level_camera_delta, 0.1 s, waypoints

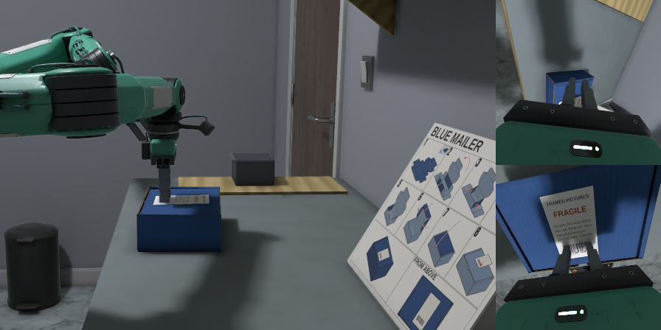R -168 310 1292, 1 100 0, 7 0 -100, 30. L -220 224 1458, 59 81 4, 81 -59 5, 12. Base. Camera 1255, 0 19 98, 100 -2 0

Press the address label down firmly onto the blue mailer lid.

R500500500500502501501 L501501500500500499500 B501500500
